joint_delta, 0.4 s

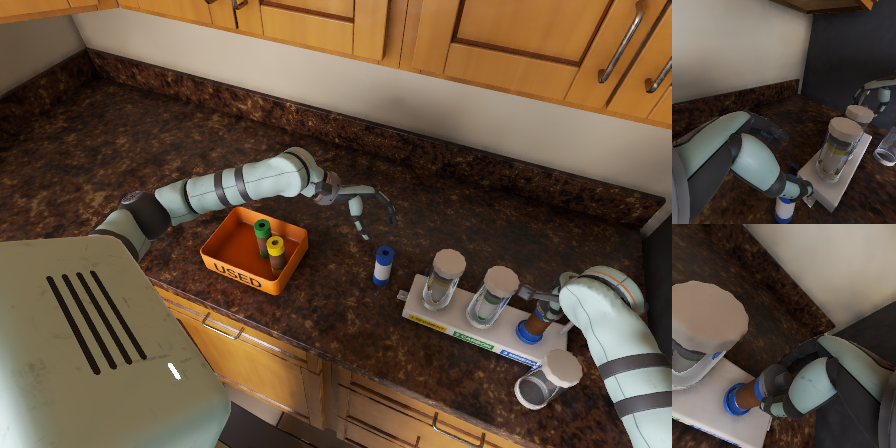R joints 65 85 -53 99 92 -75 63, 558 -401 144, -1 0 -100, 99 -12 -1, 37, tips 13 14 104, 18 63 105, 3 63 105. L joints 72 37 -48 87 99 -55 66, 552 -67 185, -28 -71 -65, -93 37 0, 56, tips 13 -5 105, 18 -74 105, 4 -73 105. Torso joints 273. Base. Camera 78 -210 777, 57 29 -77, 46 -89 1

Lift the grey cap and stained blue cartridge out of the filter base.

R535534517543563450511485t502527493i499482495m500489497 L500501500501500500501501t500500500i500500500m500500500 B500500500
